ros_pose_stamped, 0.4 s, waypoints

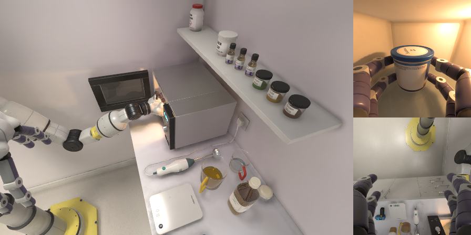R 449 -129 309, 0 0 -100, -7 100 0, 202, tips 29 -117 235, 29 116 235, -29 116 235, -29 -116 235. L 1099 394 73, 96 27 -10, 27 -96 -1, 98, tips 29 62 234, 29 -62 235, -29 -58 234, -29 59 234. Camera 869 -503 842, 16 68 -71, 98 -22 1
right_pose: {position: {x: 0.4494, y: -0.1290, z: 0.3087}, orientation: {x: 0.037, y: -0.999, z: 0.000, w: 0.001}}
right_gripper: {position: 0.2017}
right_thumb: {thumb_x: 0.0295, thumb_y: -0.1166, thumb_z: 0.2346}
right_index: {index_x: 0.0295, index_y: 0.1164, index_z: 0.2347}
right_middle: {middle_x: -0.0295, middle_y: 0.1164, middle_z: 0.2347}
right_ring: {ring_x: -0.0295, ring_y: -0.1164, ring_z: 0.2347}
left_pose: {position: {x: 1.0992, y: 0.3937, z: 0.0735}, orientation: {x: -0.736, y: -0.101, z: -0.662, w: 0.095}}
left_gripper: {position: 0.0980}
left_thumb: {thumb_x: 0.0293, thumb_y: 0.0617, thumb_z: 0.2344}
left_index: {index_x: 0.0295, index_y: -0.0619, index_z: 0.2346}
left_middle: {middle_x: -0.0295, middle_y: -0.0577, middle_z: 0.2343}
left_ring: {ring_x: -0.0295, ring_y: 0.0588, ring_z: 0.2345}

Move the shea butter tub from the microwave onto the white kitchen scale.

right_pose: {position: {x: 0.4492, y: -0.1292, z: 0.3087}, orientation: {x: 0.037, y: -0.999, z: 0.000, w: 0.000}}
right_index: {index_x: 0.0295, index_y: 0.1163, index_z: 0.2347}
right_middle: {middle_x: -0.0295, middle_y: 0.1163, middle_z: 0.2347}
right_ring: {ring_x: -0.0295, ring_y: -0.1163, ring_z: 0.2347}
left_pose: {position: {x: 1.0983, y: 0.3930, z: 0.0779}, orientation: {x: -0.734, y: -0.102, z: -0.665, w: 0.094}}
left_gripper: {position: 0.0830}
left_thumb: {thumb_x: 0.0293, thumb_y: 0.0301, thumb_z: 0.2283}
left_index: {index_x: 0.0295, index_y: -0.0162, index_z: 0.2236}
left_middle: {middle_x: -0.0295, middle_y: -0.0123, middle_z: 0.2225}
left_ring: {ring_x: -0.0295, ring_y: 0.0130, ring_z: 0.2226}
